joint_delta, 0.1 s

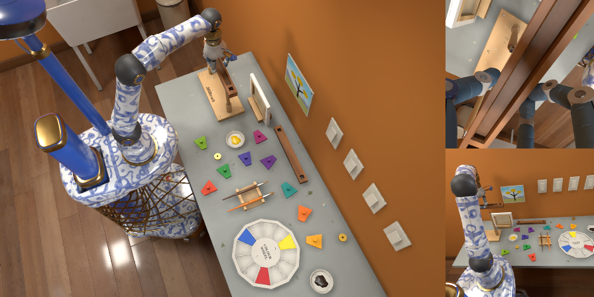R joints 11 15 31 88 -8 79 -159, 485 107 1155, 0 0 -100, -100 1 0, 26, tips 0 -32 146, 7 14 140, -7 14 140. Torso joints 556. Base. Camera 261 -770 2285, 9 42 -90, 93 -36 -8

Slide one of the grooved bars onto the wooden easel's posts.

R509501512500497501503485t500527489i492485492m509485492 B500500500
